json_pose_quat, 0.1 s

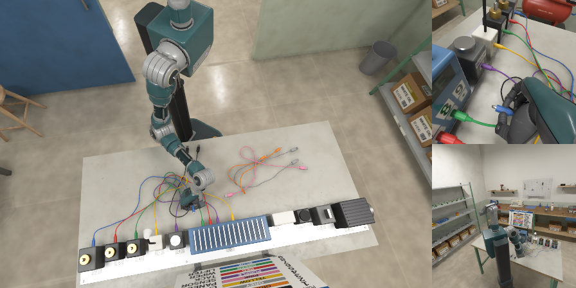R 349 -479 43, 39 -20 -90, -77 -60 -20, 2, tips 18 34 106, 18 56 108, 7 45 62, -10 43 56, -22 42 51. Base. Camera 497 -543 1142, -19 34 -92, 86 50 1
{"arm": {"position": [0.349, -0.479, 0.043], "rotation": [0.002, -0.867, 0.445, -0.225], "gripper": 0.002, "thumb": [0.018, 0.034, 0.106], "index": [0.018, 0.056, 0.108], "middle": [0.007, 0.045, 0.062], "ring": [-0.010, 0.043, 0.056], "little": [-0.022, 0.042, 0.051]}, "base": [0.000, 0.000, 0.000]}

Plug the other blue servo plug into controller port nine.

{"arm": {"position": [0.354, -0.485, 0.035], "rotation": [-0.002, -0.866, 0.447, -0.223], "gripper": 0.000, "thumb": [0.019, 0.039, 0.104], "index": [0.019, 0.051, 0.105], "little": [-0.021, 0.042, 0.051]}}
